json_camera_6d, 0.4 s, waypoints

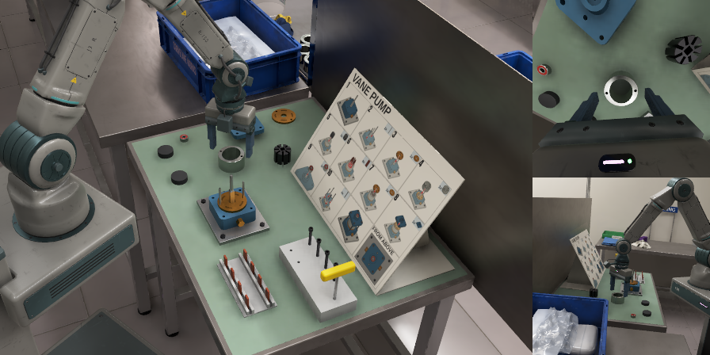R -86 -73 1610, -2 76 65, 94 23 -25, 84. Base. Camera 1047, 1 -76 -65
{"arm": {"position": [-0.086, -0.073, 1.610], "rotation": [0.342, -0.602, 0.722, 0.940, 0.234, -0.249], "gripper": 0.084}, "base": [0.000, 0.000, 0.000]}

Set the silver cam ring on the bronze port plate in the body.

{"arm": {"position": [-0.085, -0.055, 1.627], "rotation": [0.342, -0.601, 0.722, 0.940, 0.235, -0.249], "gripper": 0.084}, "base": [0.000, 0.000, 0.000]}
